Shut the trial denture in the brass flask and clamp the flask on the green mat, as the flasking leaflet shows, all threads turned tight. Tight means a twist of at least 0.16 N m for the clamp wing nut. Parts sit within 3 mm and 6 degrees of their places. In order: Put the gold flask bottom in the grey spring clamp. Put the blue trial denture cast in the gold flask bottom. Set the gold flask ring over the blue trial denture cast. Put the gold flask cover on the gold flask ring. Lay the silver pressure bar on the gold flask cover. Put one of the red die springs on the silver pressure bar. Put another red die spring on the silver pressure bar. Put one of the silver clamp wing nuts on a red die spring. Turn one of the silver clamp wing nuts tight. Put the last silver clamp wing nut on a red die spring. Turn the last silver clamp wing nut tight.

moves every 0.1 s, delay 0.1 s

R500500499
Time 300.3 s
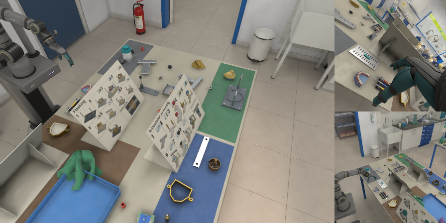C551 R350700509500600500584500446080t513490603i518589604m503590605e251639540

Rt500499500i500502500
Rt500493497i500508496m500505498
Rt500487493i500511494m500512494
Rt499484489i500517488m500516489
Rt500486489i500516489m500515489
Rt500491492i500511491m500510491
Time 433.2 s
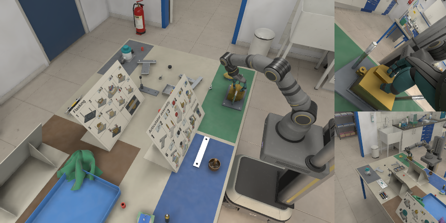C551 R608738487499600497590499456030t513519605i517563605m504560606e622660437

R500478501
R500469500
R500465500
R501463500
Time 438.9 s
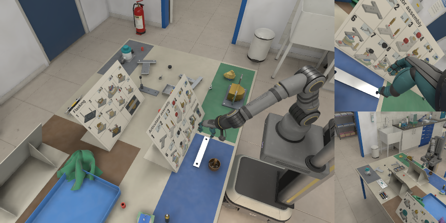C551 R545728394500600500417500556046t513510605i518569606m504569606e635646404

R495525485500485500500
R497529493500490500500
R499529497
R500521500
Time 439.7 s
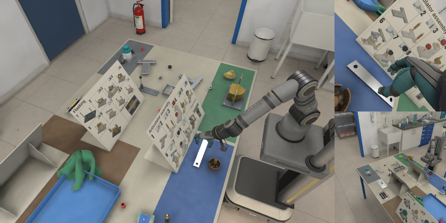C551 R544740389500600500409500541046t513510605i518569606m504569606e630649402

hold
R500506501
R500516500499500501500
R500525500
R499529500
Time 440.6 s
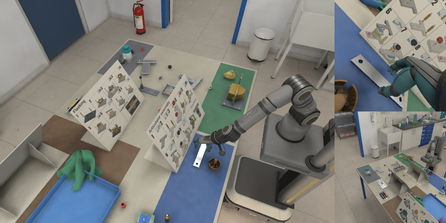C551 R544751388500600500409500541046t513510605i518569606m504569606e625653398

R500512500
R500510501
R500508501e495504501
R500505501e496503502
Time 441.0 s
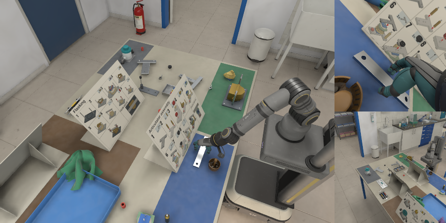C551 R544756389499600500409500541046t513510605i518569606m504569606e623655397

hold
Ri500500499
hold
hold
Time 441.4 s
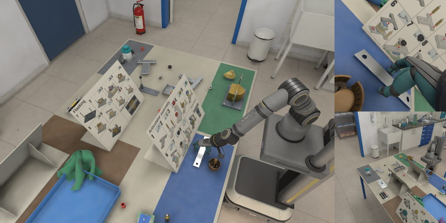C551 R543756388499600500409499541046t513510605i518569605m504568605e623655398

Rt500505500i500495500m500495500
hold
Ri500495500m500495500
Rt500505500i500495500m500495500
Ri500495500m500495500
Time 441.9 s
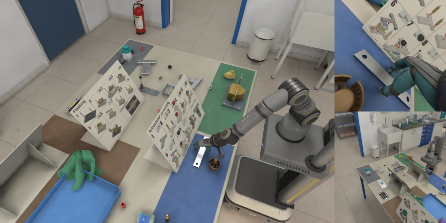C551 R544756388499600500409500541039t513512605i518563605m504564605e623655398

Rt500505500i500496500m500495500
Rt500505500i500496500m500495500
Rt500505500i500501500m499500500
Rt500506500m500501500
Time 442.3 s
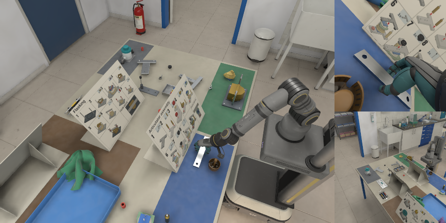C551 R543756388499600499409500541032t513515605i518559605m504559605e623655398

Rt500506500
Rt500507500
Rt500507499
Rt500508499
Rt500507499
Ri500497500m500498500
Rt501514496i500492498m500495498
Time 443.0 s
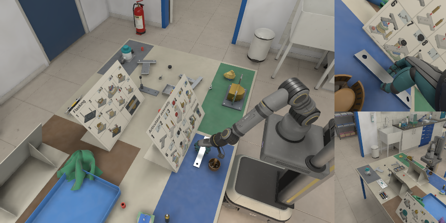C551 R544756388500600499409500541026t513521605i518559605m504559605e623655398

Rt502522493i499487497m500493498
Rt502523493i499488497m500493498
R499497502i499488497m500493498
R499488502t502522493i500488497
R499474502500499500500
R500457501500498500500
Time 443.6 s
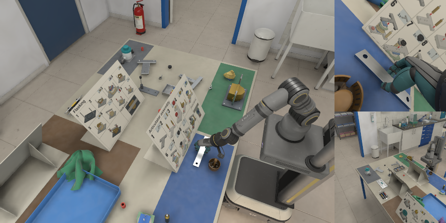C551 R543754389500600500409500541025t513522604i518559605m504559605e624654399

R501443504500495500500
R501437510500492500500
R503439522500491500500
R504448538500492500500
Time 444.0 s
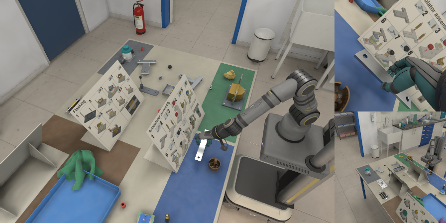C551 R544736391500600500406500534025t513522604i518559605m504560605e633647405

R507460552
R509472562
R513480566500500500500
R516484567
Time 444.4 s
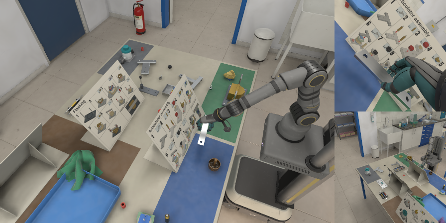C551 R546726408500600499405500531025t513522604i518559605m504560605e642643412

R519485567500501500500
R522484567500502500500
R525484566
R528484564
